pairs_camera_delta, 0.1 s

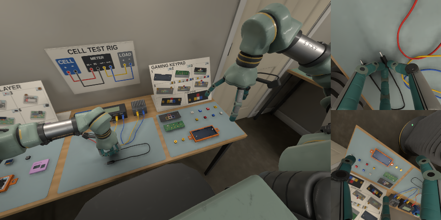R 238 -31 461, 0 71 71, -93 26 -26, 142, tips 0 -82 147, 71 41 147, -71 41 147. L -267 206 604, -8 72 69, -42 -65 63, 4, tips 0 12 146, 5 -8 144, -6 -7 144. Base. Camera 590, 0 -70 -71

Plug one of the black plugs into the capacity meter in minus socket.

R: position x=+0 y=+0 z=+0 rotation rx=-0.1 ry=+0.0 rz=+0.0 | L: position x=-2 y=-17 z=-12 rotation rx=+0.0 ry=+3.1 rz=+3.6 grip=+7 thumb thumb_x=+0 thumb_y=-21 thumb_z=-12 index index_x=-19 index_y=+16 index_z=-16 middle middle_x=+19 middle_y=+14 middle_z=-15 | base forward=+0 left=+0 turn_left=+0.0
